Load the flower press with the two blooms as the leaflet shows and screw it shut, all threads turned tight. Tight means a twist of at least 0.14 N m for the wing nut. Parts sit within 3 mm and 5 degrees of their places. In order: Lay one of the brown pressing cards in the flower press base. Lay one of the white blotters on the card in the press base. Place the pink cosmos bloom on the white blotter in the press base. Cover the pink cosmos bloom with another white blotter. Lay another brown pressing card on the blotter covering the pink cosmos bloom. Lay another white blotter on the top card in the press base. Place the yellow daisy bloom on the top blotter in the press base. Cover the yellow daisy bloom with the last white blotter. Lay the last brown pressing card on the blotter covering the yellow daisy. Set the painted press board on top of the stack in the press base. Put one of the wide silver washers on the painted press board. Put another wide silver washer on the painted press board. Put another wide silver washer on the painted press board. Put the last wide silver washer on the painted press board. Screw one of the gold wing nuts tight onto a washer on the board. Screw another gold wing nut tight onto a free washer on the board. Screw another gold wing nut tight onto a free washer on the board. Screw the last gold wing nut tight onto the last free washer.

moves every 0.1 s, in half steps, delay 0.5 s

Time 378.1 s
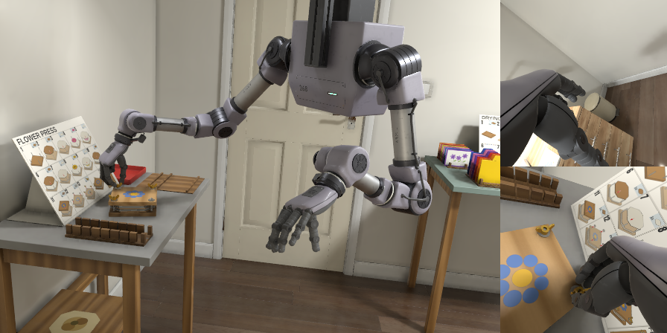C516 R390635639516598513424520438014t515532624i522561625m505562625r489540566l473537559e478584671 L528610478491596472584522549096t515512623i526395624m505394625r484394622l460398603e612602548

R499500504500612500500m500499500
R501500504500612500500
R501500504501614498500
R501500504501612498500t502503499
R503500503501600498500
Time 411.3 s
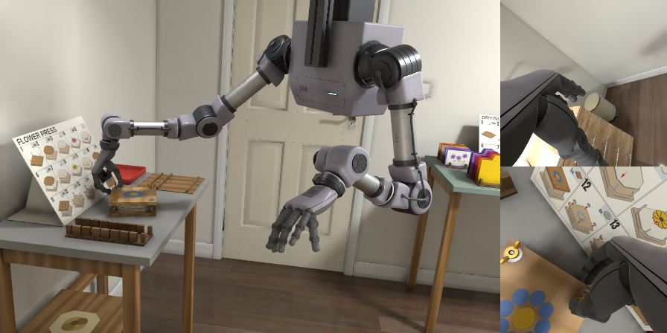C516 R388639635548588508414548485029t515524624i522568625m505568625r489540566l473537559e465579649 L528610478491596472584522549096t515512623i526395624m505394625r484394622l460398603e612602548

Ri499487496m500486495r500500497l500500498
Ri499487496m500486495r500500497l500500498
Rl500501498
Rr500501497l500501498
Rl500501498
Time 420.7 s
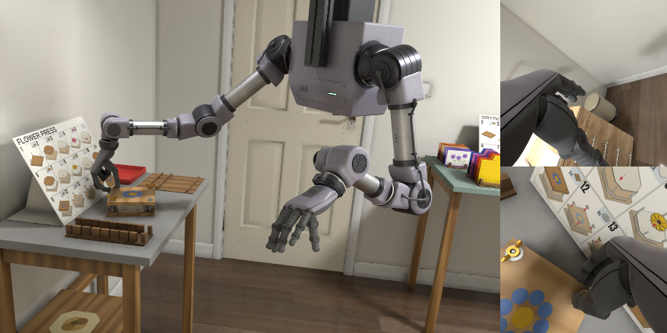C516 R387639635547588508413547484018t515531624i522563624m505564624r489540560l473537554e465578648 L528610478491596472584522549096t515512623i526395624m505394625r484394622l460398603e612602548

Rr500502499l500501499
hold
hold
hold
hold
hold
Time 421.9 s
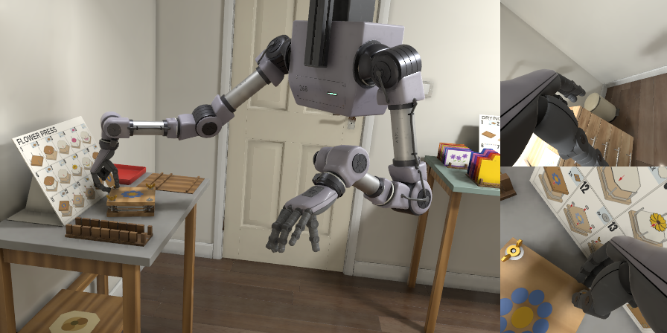C516 R387639635546588508413547484016t515532624i522562625m505564625r488543555l472540550e465578648 L528610478491596472584522549096t515512623i526395624m505394625r484394622l460398603e612602548

hold
hold
hold
hold
hold
hold
Rm500485493
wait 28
R502500501
hold
Ri499487495
Rt503526489
hold
hold
Rt502514496i500494498m500492497
Rt500501500i500500501m500500501
Rt500499500i500501500m500501500
hold
Rt500500499i500501499m500502499
Rm500502500
Rt500499500i500502500m500503500
R500498500t500498500m500501500
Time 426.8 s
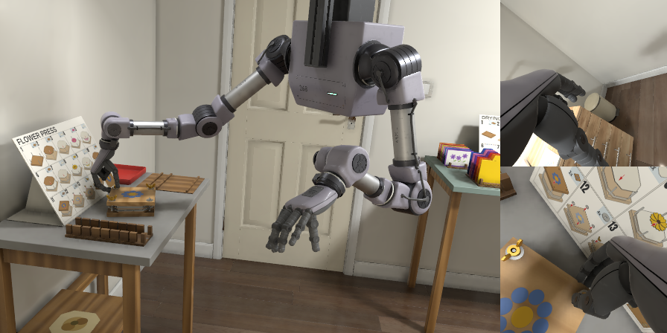C516 R387639635546588508413547485017t515531624i522563625m505564625r488543555l472540550e465578649 L528610478491596472584522549096t515512623i526395624m505394625r484394622l460398603e612602548

R500492500
R502482501m500499500
R504472501t500498500r500498505l500499504
R502468501i500501501m500500501r500499505l501497505
R500474500t500499501r500499505l501498506
Rt500499501r500499506l500499505
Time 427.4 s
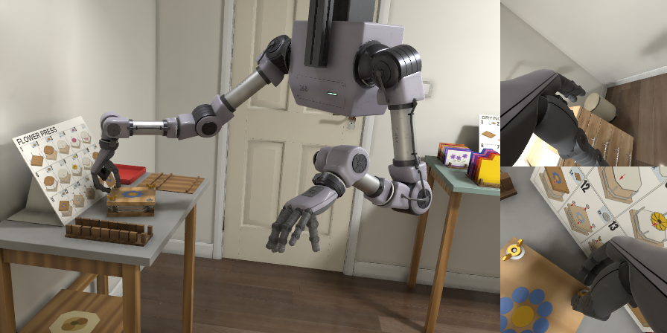C516 R387638635547588508414548485023t515529624i522566624m505567624r488543555l472540550e465578648 L528610478491596472584522549096t515512623i526395624m505394625r484394622l460398603e612602548

Rl500500504
Rr500499504
Rr500499502
R500494500
R500482500
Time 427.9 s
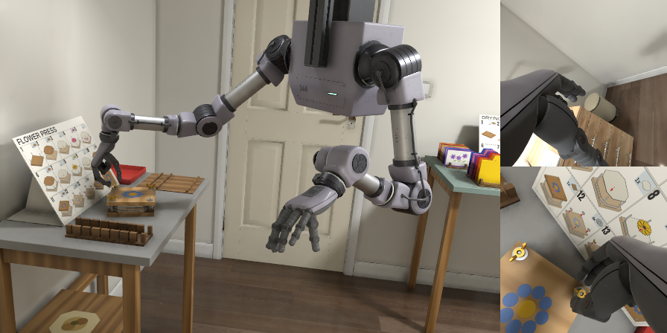C516 R387632635547588508413548485026t515526624i522567625m505567625r488542561l473537556e465578650 L528610478491596472584522549096t515512623i526395624m505394625r484394622l460398603e612602548

R500472500
R500466500
R500464500
R500468500m500501500
R500476500
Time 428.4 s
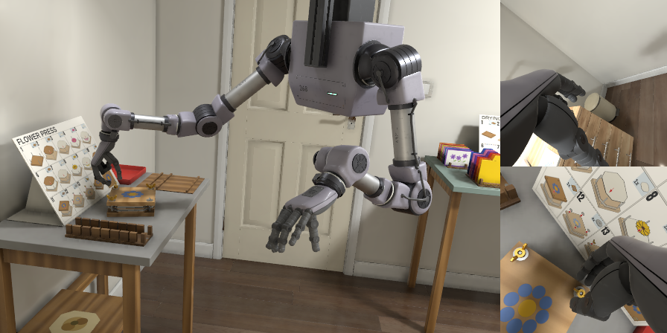C516 R387631635547588508414548485026t515526625i522567625m505567625r489540566l473537559e465578651 L528610478491596472584522549096t515512623i526395624m505394625r484394622l460398603e612602548

hold
hold
R500500500
hold
hold
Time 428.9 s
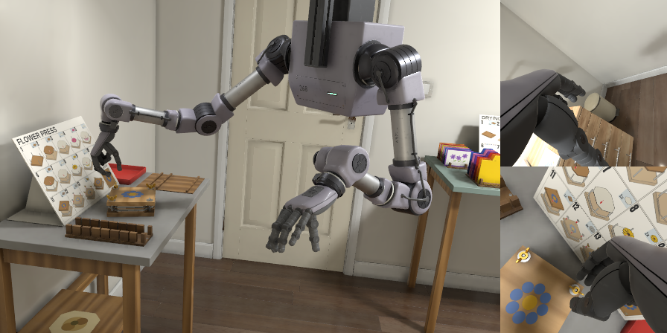C516 R387623635547588508414548485027t515526625i522567625m505567625r489540566l473537559e464577652 L528610478491596472584522549096t515512623i526395624m505394625r484394622l460398603e612602548

B499501500
B494506504
B485516512
B474527521
B464537528
B459542532
B459542532
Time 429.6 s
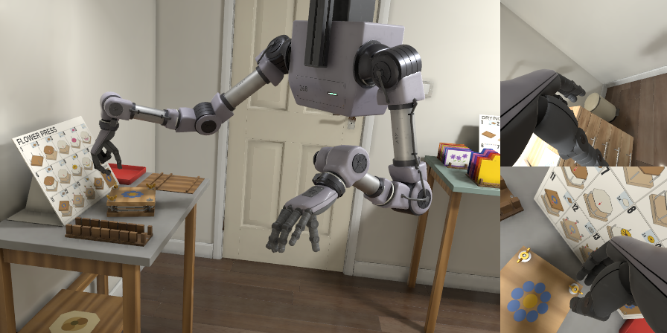C516 R387622635547588508414548485027t515526625i522567625m505568625r489540566l473537559e464577653 L528610478491596472584522549096t515512623i526395624m505394625r484394622l460398603e612602548

B462538530
B469532525
B479522517
B490510508
hold
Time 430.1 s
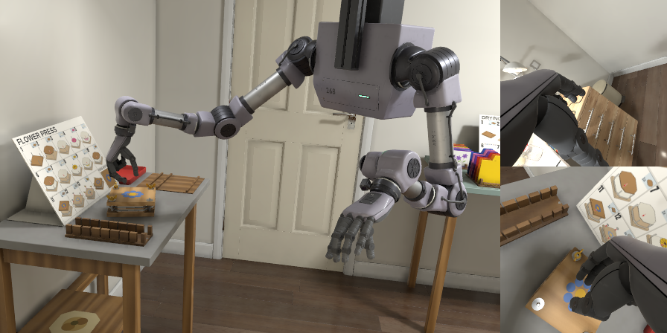C516 R409622616547588512415548477027t515526625i522567625m505568625r489540566l473537559e480577641 L563610471494596471580522556096t515512623i526395624m505394625r484394622l460398603e636602548

hold
hold
hold
hold
hold
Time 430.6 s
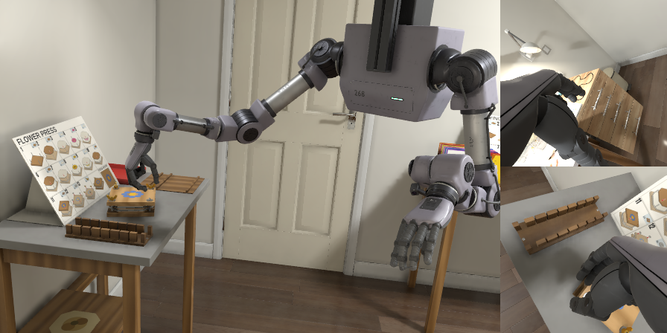C516 R425622602546588515417548472027t515526625i522567625m505568625r489540566l473537559e498577631 L589610468495596471576522561096t515512623i526395624m505394625r484394622l460398603e660602550

R497492520499500504500t500501500m500499500
R496486545497500510500
R491492576494498515500
R488506601492498521500
R487516621491498524500
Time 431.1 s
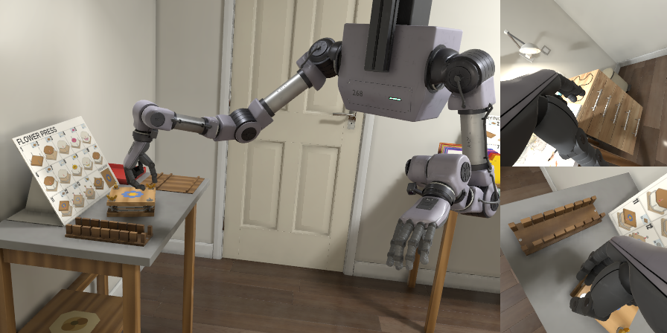C516 R424622603546588515417548472027t515526625i522567625m505568625r489540566l473537559e497577632 L587610469495596471576522561096t515512623i526395624m505394625r484394622l460398603e659602550

R488522632491496526500
R487522635488496528500
R485524635488496528500
R486530631489498526500
R486538623489498526500
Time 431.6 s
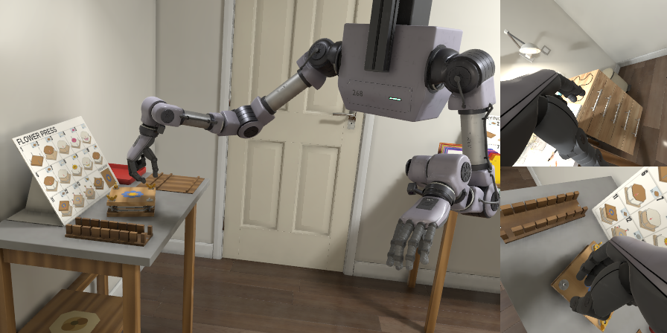C516 R421621619534593512412536469025t515527625i522567625m505567625r489540566l473537559e500577650 L587610469495596471576522561096t515512623i526395624m505394625r484394622l460398603e659602550

R489552607492498523500
R490564589493498519500
R494564550497500512500
R497552518498500506500
R498532499
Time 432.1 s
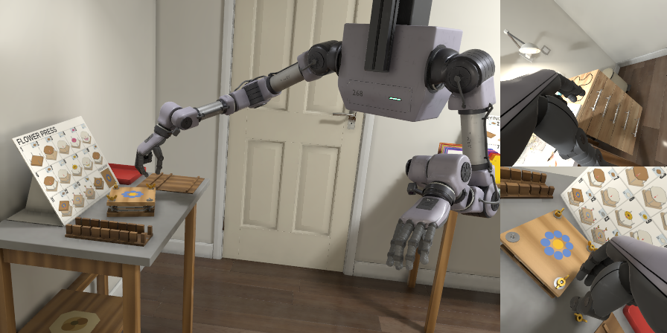C516 R417629653511599504408512464025t515527625i522567625m505567625r489540566l473537559e507557688 L587610469495596471576522561096t515512623i526395624m505394625r484394622l460398603e659602550

hold
hold
hold
hold
hold
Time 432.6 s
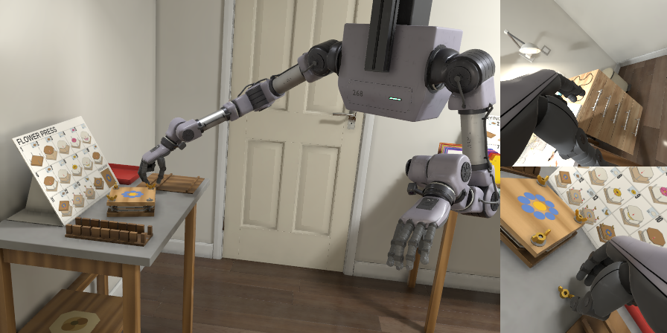C516 R415642668500600500407500462025t515527625i522567625m505567625r489540566l473537559e511560690 L587610469495596471576522561096t515512623i526395624m505394625r484394622l460398603e659602550

hold
R498500499
hold
R498500499
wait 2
R503508497500504500500
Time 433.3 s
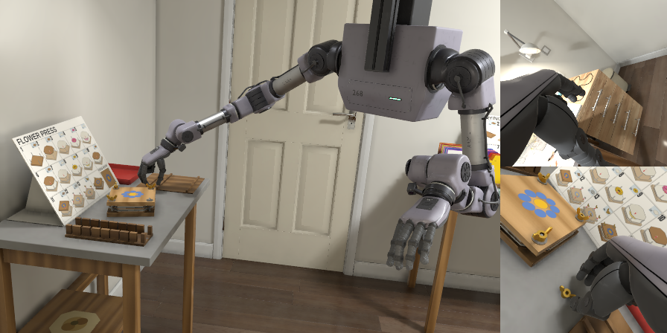C516 R415643668500600500407500462025t515527625i522567625m505567625r489540566l473537559e511562689 L587610469495596471576522561096t515512623i526395624m505394625r484394622l460398603e659602550

R506516493500506500500
R507528490500508500500
R506532493500508500500
R503532497
R501524498
R500512500
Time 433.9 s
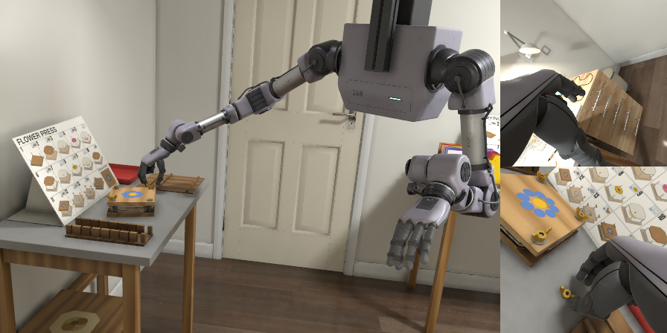C516 R415644667500600500407500464025t515527625i522567625m505567625r489540566l473537559e511563688 L587610469495596471576522561096t515512623i526395624m505394625r484394622l460398603e659602550

R500504500
hold
Rt500502500i500498500m500498500
Rt500506500i500495500m500495500
Ri499495500m500495500
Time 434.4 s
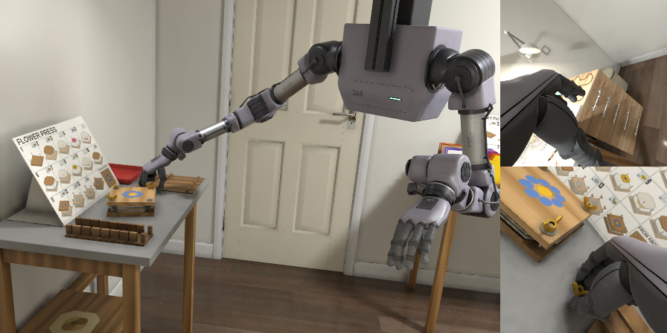C516 R416651666500600500405500468025t515527625i522567625m505567625r489540566l473537559e513569683 L587610469495596471576522561096t515512623i526395624m505394625r484394622l460398603e659602550

Rt500506500i499495500m500495500
Rt500506500i499494500m500495500
Rt500506500i499494500m500495500
Rt500506500i499494500m500495500
Rt500502499i500499499m500494499
Rm500497500
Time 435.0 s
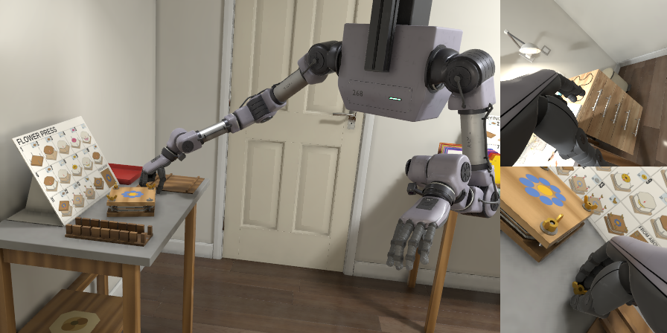C516 R416651666500600500405500468018t515530625i522563626m505563625r489540566l473537559e513570683 L587610469495596471576522561096t515512623i526395624m505394625r484394622l460398603e659602550

Rt501509498i500496499m500498499
Rt501513496i499493498m500498498r500500498l500500498
Rm500497498r500500497
Rt501513496i499493498m500495498l500500497
Rm500494497r500500497
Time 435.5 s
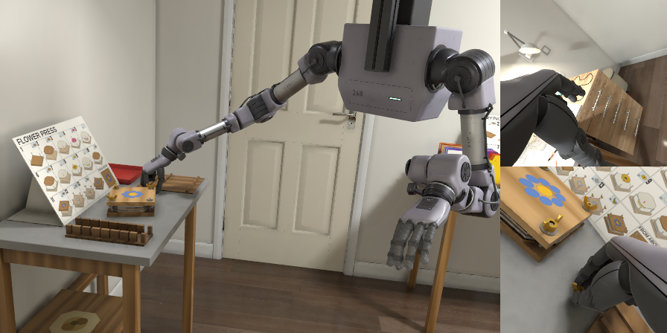C516 R416651666500600500405500468009t515534626i521558626m505557626r489540566l473537559e513570683 L587610469495596471576522561096t515512623i526395624m505394625r484394622l460398603e659602550

Rr500500497l500500498
Rt502512496l500500498
Rt502513496r500500497l500500498
hold
Ri499493497r500501497l500501498
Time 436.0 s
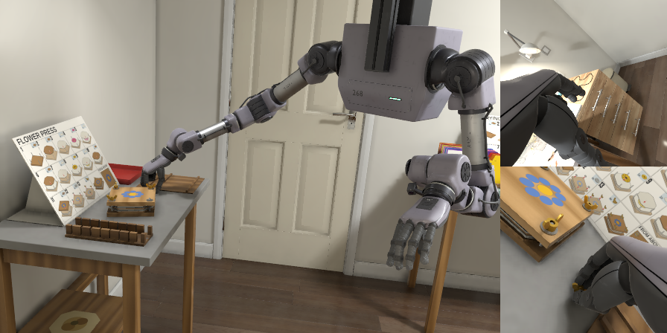C516 R416651666500600500405500468006t514536625i521557626m505557626r489540563l473537557e513570683 L587610469495596471576522561096t515512623i526395624m505394625r484394622l460398603e659602550

R500488500
R501466496t502514496r500501498l500501498
R503440480500502500500r500501499
R507418452500506500500r500501499l500501499
R511408422500508500500r500502499l500501499
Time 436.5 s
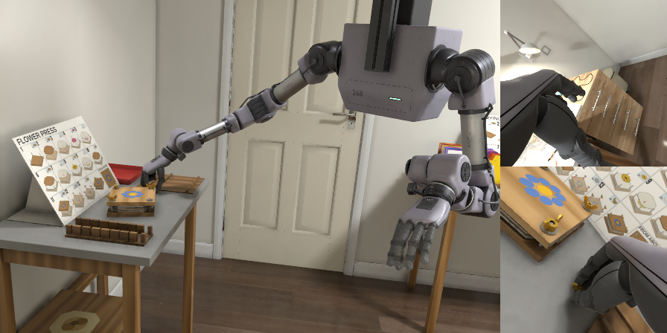C516 R416651666500600500405500468006t514536625i521557626m505557625r489540559l473537554e513570683 L587610469495596471576522561096t515512623i526395624m505394625r484394622l460398603e659602550

R513408402500510500500
R516418390499512498500
R518436385499514498500
R518460385498514499500
R516482390500512500500
